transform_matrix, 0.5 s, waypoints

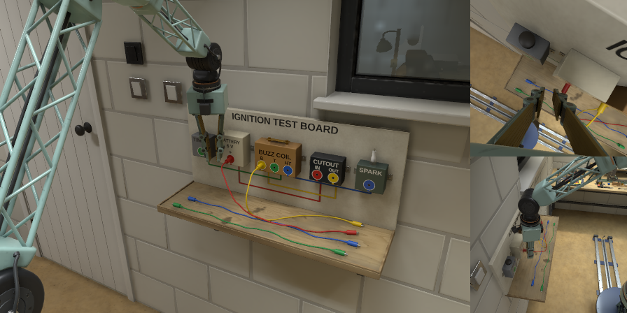R 823 47 196, 9 2 -100, 37 -93 1, 24. Camera -186 -646 706, 79 47 -39, 50 -86 -3
matrix: 0.927 0.366 0.088 0.823 0.365 -0.931 0.023 0.047 0.090 0.010 -0.996 0.196; gripper: 0.024

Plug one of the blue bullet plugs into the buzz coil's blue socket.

matrix: 0.597 0.800 0.055 0.812 0.797 -0.599 0.075 0.082 0.093 -0.001 -0.996 0.147
